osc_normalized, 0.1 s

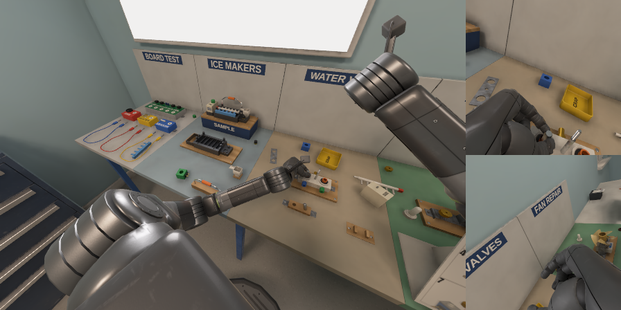R 631 59 370, 71 41 -58, 50 -86 0, 26, tips 15 18 125, 15 76 126, 7 44 74, -9 40 66, -21 39 60. L 581 126 65, 58 -58 -58, -70 -71 0, 1, tips 15 -35 124, 16 -56 125, 7 -45 62, -10 -43 56, -22 -42 51. Base. Head 42 42. Camera 73 58 572, 52 50 -69, 67 -74 -3

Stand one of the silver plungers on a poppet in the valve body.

[0.000, 0.000, 0.000, 0.000, 0.000, 0.000, 0.45, 0.000, 0.000, 0.000, 0.000, 0.000, 0.000, 0.000, 0.000, 0.000, 0.000, 0.000, 0.000, 0.000, 0.000, 0.000, 0.000, 0.000, 0.000, 0.000, 0.000, 0.000, 1.00, -0.005, 0.041, 0.015, -0.006, -0.039, 0.017, 0.000, 0.000, 0.000, 0.000, 0.000, 0.000, 0.000, 0.000, 0.000, 0.000, 0.000, 0.000, 0.000, 0.000]
